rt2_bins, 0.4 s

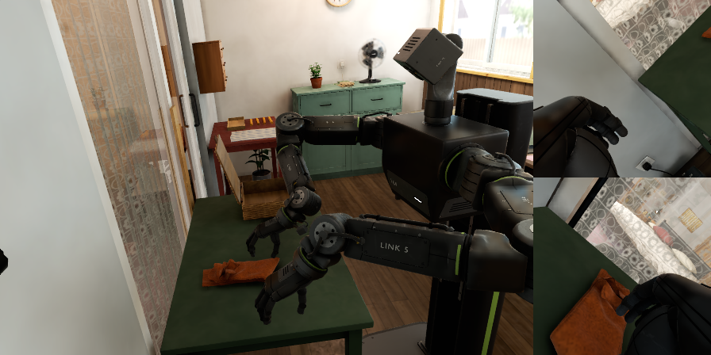R 528 -63 68, 20 -4 -98, 96 -21 20, 46, tips 13 10 105, 18 68 105, 4 69 105, -10 69 102, -23 71 92. L 539 259 156, 1 -1 -100, -98 20 -1, 50, tips 12 -8 104, 18 -71 106, 3 -70 105, -11 -71 102, -23 -73 92. Base. Camera 629 774 655, -15 -91 -38, -98 19 -9

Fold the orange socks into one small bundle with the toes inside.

0 128 128 128 128 128 128 111 128 128 128 128 128 128 128 128 128 128 128 128 128 128 128 127 133 129 128 128 127 96 128 128 128 128 128 128 128 128 128 128 128 128 128 128 128 128 128 128
